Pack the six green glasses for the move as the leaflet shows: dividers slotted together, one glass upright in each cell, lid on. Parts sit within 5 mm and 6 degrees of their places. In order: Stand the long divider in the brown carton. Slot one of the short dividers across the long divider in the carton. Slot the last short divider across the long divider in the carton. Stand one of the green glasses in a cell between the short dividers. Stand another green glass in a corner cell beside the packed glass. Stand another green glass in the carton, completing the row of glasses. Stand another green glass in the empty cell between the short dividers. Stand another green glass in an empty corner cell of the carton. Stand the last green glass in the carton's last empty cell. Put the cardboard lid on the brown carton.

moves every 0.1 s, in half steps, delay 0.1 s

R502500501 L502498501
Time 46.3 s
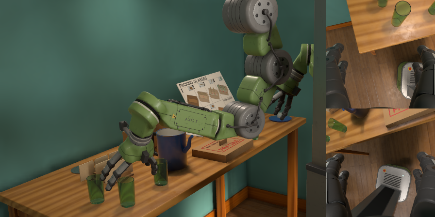C513 R593604638445583508568539562126t518426647i518574647m482574647r482426647e649586567 L466616530471584546583497556126t518574647i518426647m482426647r482574647e549583537

B501498501
B505494505
B511489511
L503498503 B517483517
B522477521
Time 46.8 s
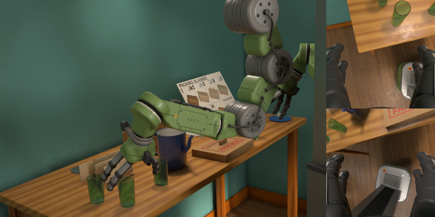C513 R593604641444583507566539564126t518426647i518574647m482574647r482426647e650586570 L467616530471584546581497558126t518574647i518426647m482426647r482574647e550583539

B527471526
B532466531
B536462536
B540459539
B544456543
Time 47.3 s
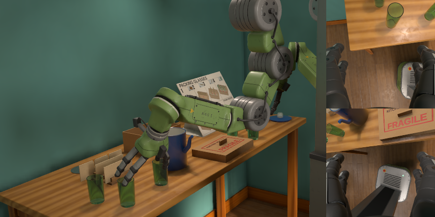C513 R589604661444583501559539570126t518426647i518574647m482574647r482426647e652586595 L476616538466584542575497566126t518574647i518426647m482426647r482574647e557583554

R499500501 B547453546
B550450548
B552448549
B553447551
B553446552
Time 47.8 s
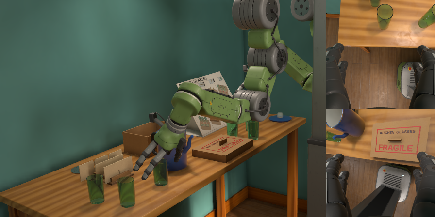C513 R577604691445583492547539579126t518426647i518574647m482574647r482426647e652586635 L487616550459584536563497578126t518574647i518426647m482426647r482574647e564583579

B553446552
B552447550
B551449549
B550450547
B547453545
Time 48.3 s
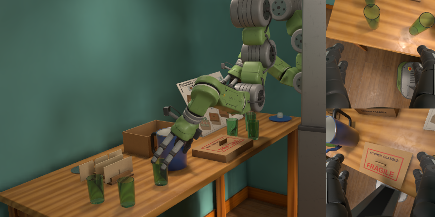C513 R560604721447583482531539586126t518426647i518574647m482574647r482426647e644586679 L497616566453584528548497588126t518574647i518426647m482426647r482574647e567583608

B544456542
B539460539
B536463535
B531468531
B526472526
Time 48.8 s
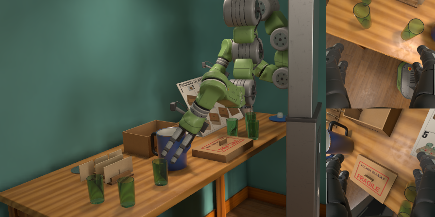C513 R543604741450583474519539590126t518426647i518574647m482574647r482426647e631586713 L502616579450584521535497594126t518574647i518426647m482426647r482574647e566583631

B520478521
B515483515
B510490510
hold
hold
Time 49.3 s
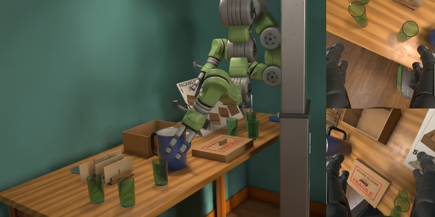C513 R535604749452583471513540591126t518426647i518574647m482574647r482426647e623586728 L504616585449584518529497596126t518574647i518426647m482426647r482574647e564583642

L501502496
hold
hold
hold
L482502520494506499500t500498500i500502500m500502500r500498500
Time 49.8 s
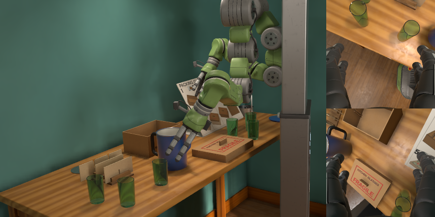C513 R535604748452583472514539591126t518426647i518574647m482574647r482426647e623586728 L504616584449584518529497596126t518574647i518426647m482426647r482574647e564583642

L461506537488514500500t500492500i500508500m500508500r500492500
L436512556477528499500t500488500i500512500m500512500r500488500
L418516570469540498500t500489500i500511500m500511500r500489500
L410518580461550498500t500492500i500511500m500511500r500489500
L410516580458556496500t500494500i500511500m500511500r500489500
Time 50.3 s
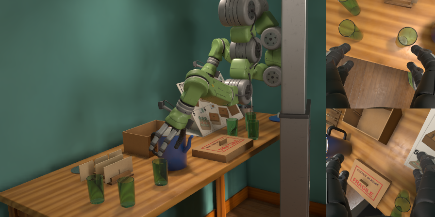C513 R535604748452583472514539591126t518426647i518574647m482574647r482426647e623586728 L489619596454588513550513586107t518561647i518439647m482439647r482561647e564585646

L414514577458560494500t500495500i500511500m500511500r500489500
L417514572460562494500t500495500i500511500m500511500r500489500
L420514569460564492500t500493500i500511500m500511500r500489500
L422514567462564492500t500492500i500511500m500511500r500489500
L424512567465564489500t500491500i500512500m500512500r500488500
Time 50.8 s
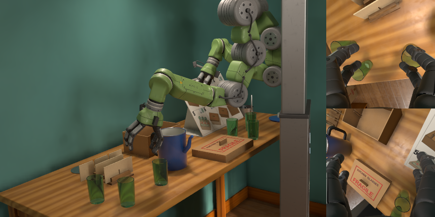C513 R535604748452583472514539591126t518426647i518574647m482574647r482426647e623586728 L468623615464593502586532538081t518552647i518455647m482455647r482545647e559586645

L424514567467564486500t500491500i500512500m500512500r500488500
L422514569467564486500t500491500i500512500m500512500r500488500
L421514571468564484500t500492500i500512500m500512500r500488500
L415514574470564482500t500489500i500512500m500512500r500487500
L410514578474564481500t500488500i500507500m500507500r500493500
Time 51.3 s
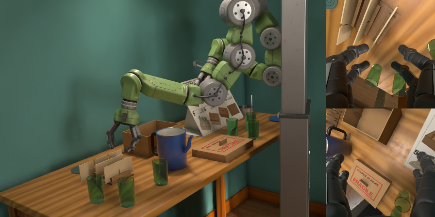C513 R535604748452583472514539591126t518426647i518574647m482574647r482426647e623586728 L447628632476596490595522476050t518538647i518472647m482472647r482528647e541584646

L410516580478558482500t500488500i500506500m500506500r500494500
L415514574480550484500t500487500i500504500m500504500r500496500
L434510558487534488500t500496499i500507498m500507498r500492498
L457506539493520495500t500489496i500518493m500518493r500482493
L481502518498510498500t500498500i500501500m500501500r500499500
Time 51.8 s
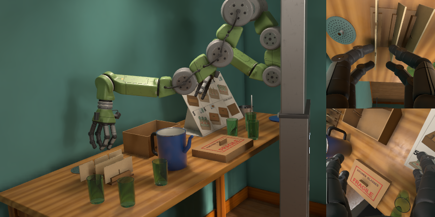C513 R535604749452583471514539591126t518426647i518574647m482574647r482426647e623586728 L427632650485597482577500436024t518522647i518482646m482482646r482517646e515572654

L495498507t500492498i500507498m500507498r500493498
Lt500502501i500491503m500491503r500509503
Lt500501501r500507502
Li500493502m500493502
Lt500501501
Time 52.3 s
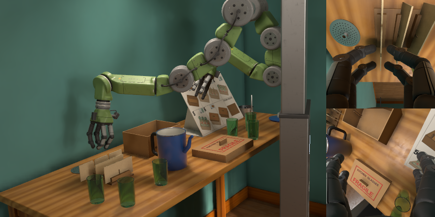C513 R535604748452583472514539591126t518426647i518574647m482574647r482426647e623586728 L425632651484597482575500434020t518518646i518483646m482483646r482517646e512570655

L502508500t500496500i500503500m500503500r500497500
L504524499t500494498i500508497m500508497r500491497
L504540499500498500500t500498500i500501500m500501500r500498500
L504550499t500497499i500504499m500504499r500495499
L504548499t500490496i500514495m500514495r500486494
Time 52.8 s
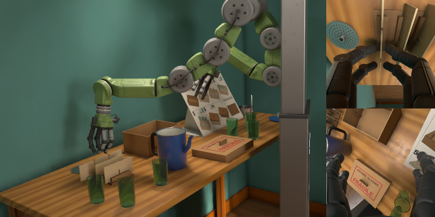C513 R535604748452583471514539591126t518426647i518574647m482574647r482426647e623586728 L425638651485597482576500435013t518515646i518486645m482486645r482513645e512570655

L502536500t500499500i500501500m500501500r500499500
L502522502500500502500t500494498i500508497m500508497r500492497
Lt500507503i500492504m500492504r500510504
Lt500505502m500492504r500510504
Li500491504m500491504r500511504
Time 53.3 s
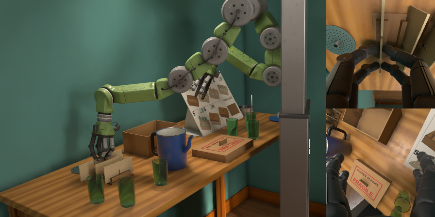C513 R535604748452583471514539591126t518426647i518574647m482574647r482426647e623586728 L425645651484597482576500435006t518512645i518490645m482490645r482510645e511571655

L502498500i500497501m500497501r500504501
Lr500499500
hold
L504496499
hold
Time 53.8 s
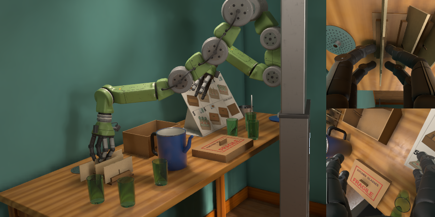C513 R535604748452583471514539591126t518426647i518574647m482574647r482426647e623586728 L425645651484597482576500435015t518515646i518484647m482484647r482516647e511571655

L504496499
hold
hold
hold
Lt500498500i500504499m500504499r500496499
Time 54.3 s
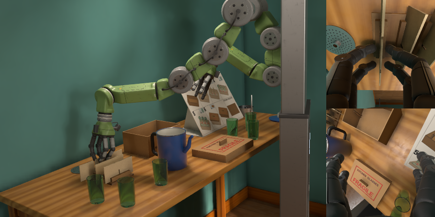C513 R535604748452583471514539591126t518426647i518574647m482574647r482426647e623586728 L426645651484597482576500435015t518515646i518485647m482484647r482515647e512571655

Lt500495500i500506499m500506499r500494499
Li500506500m500506500r500494500
Lt500495500i500505500m500505500r500495500
Lt500495500i500504500m500505500r500495500
Lt500495500i500505500m500505500r500495500
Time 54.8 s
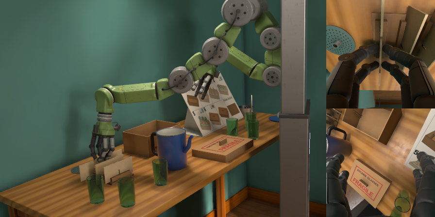C513 R535604748452583471514539591126t518426647i518574647m482574647r482426647e623586728 L426645651484597482576500435003t518509646i518491647m482491647r482509647e512571655

Lt500499500i500503500m500501500r500499500
Lt500496498i500507497m500507497r500493497
Lt500492495i500513493m500513493r500487493
Lt500489494i500516491m500517491r500483491
hold
L502494500
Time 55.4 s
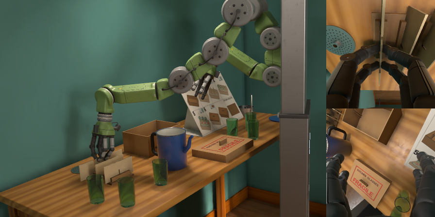C513 R535604748452583471514539591126t518426647i518574647m482574647r482426647e623586728 L426645651484597482576500435000t518507646i518493646m482493646r482507646e512571655

L502480500
L502458502
L505430505500502500500
L511408512e509502504
L522394530500504500500e513502512
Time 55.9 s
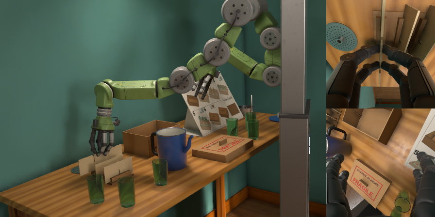C513 R535604748452583471514539591126t518426647i518574647m482574647r482426647e623586728 L426637651484597482575501434000t518507646i518493646m482493646r482507646e513571655

L537392552500506498500e519502521
L552408575500506498500
L563430591500506498500
L572454602500508498500
L575470607500510498500
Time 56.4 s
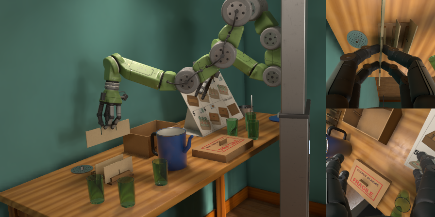C513 R535604748452583471514539591126t518426647i518574647m482574647r482426647e623586728 L436614666483597483572501431000t518507646i518493646m482493646r482507646e520573660

L577486609500510498500
L576494611500508498500
L578502611500508498500
L578506611500508498500
L578510611502508498500
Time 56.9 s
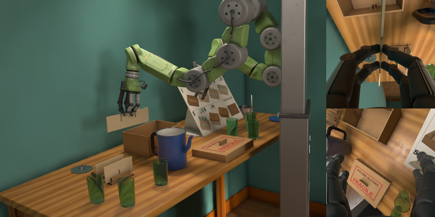C513 R535604748452583471514539591126t518426647i518574647m482574647r482426647e623586728 L455610694481597483566500425000t518507646i518493646m482493646r482507646e531574669

L575514609502508498500e528502537
L571520600500506498500e524504536
L563526587500506498500e521504532
Re498498500 L543530563e515506522
L526530536502502500500
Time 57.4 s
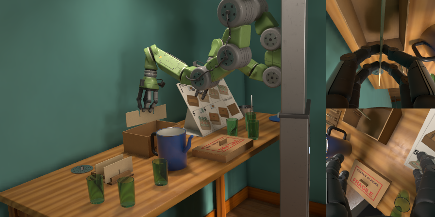C513 R535604749452583471514539591126t518426647i518574647m482574647r482426647e623586728 L473614720481597483562499421000t518507646i518493646m482493646r482507646e538574678

L511518514
hold
hold
L502498498502500500500
L502500498
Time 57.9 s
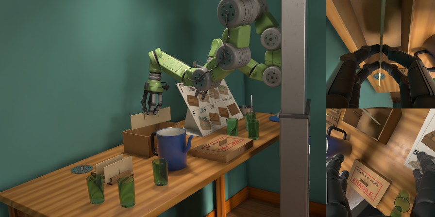C513 R535604749452583471514539591126t518426647i518574647m482574647r482426647e623586728 L476618725481597484561499421000t518507646i518493646m482493646r482507646e539576680

L500510498
L500522498
L502534498502492500500
L502540498502484500500
L502540498502476502500
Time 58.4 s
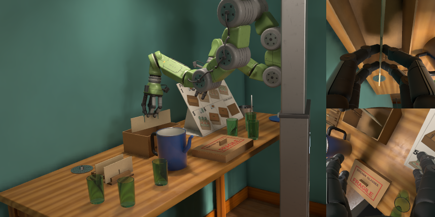C513 R535604749452583471514539591126t518426647i518574647m482574647r482426647e623586728 L476623725482597485562499422000t518507646i518493646m482493646r482507646e539577679

L502540500500472502500
L502542500500476500500
L502544500500484500500
L502548498
L502548498
